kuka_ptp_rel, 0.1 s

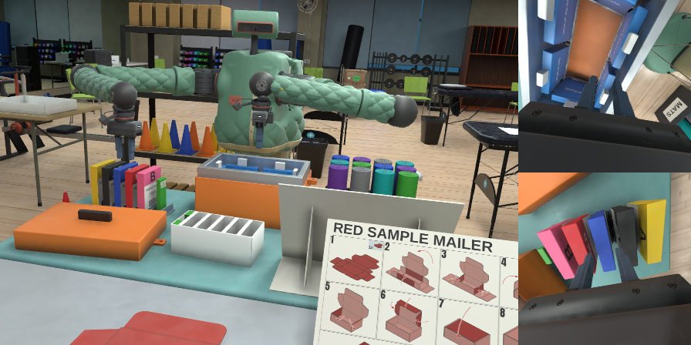R joints 93 43 -93 101 92 -88 57, 795 -178 193, 0 0 -100, 2 -100 0, 36. L joints 86 59 -77 130 94 -99 -4, 585 234 243, 0 0 -100, -97 -26 0, 27. Torso joints 580. Camera 2077 764 586, -91 -32 -27, -34 94 5

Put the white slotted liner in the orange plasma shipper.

R: PTP_REL {A1 -0.08, A2 0.03, A3 -0.04, A4 0.06, A5 -0.09, A6 0.09, A7 0.03}
L: PTP_REL {A1 0.47, A2 -0.93, A3 -0.82, A4 -2.66, A5 -0.56, A6 0.30, A7 2.28}
SET_torso({t1 1.6})
